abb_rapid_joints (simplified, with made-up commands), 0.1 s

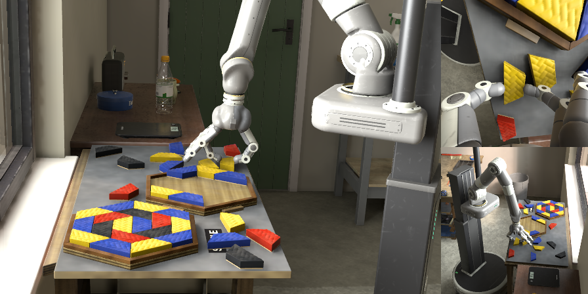R joints 11 35 14 135 -44 13 16, 435 24 867, 5 2 -100, 93 36 5, 33, tips 0 -30 158, 30 118 163, 0 26 160, -30 118 163. Torso joints 836. Base. Camera -270 1809 1465, 36 -89 -28, -92 -39 5
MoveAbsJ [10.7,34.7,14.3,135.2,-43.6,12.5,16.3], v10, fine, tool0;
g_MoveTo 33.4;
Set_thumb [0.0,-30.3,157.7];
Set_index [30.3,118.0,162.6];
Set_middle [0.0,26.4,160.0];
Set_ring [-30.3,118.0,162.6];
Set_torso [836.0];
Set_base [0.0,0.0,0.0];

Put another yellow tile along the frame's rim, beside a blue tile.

MoveAbsJ [12.5,33.7,16.3,135.5,-44.5,13.9,16.5], v80, fine, tool0;
g_MoveTo 18.4;
Set_thumb [0.0,-28.8,156.9];
Set_index [30.3,114.7,165.1];
Set_middle [0.0,23.9,159.2];
Set_ring [-30.3,114.7,165.0];
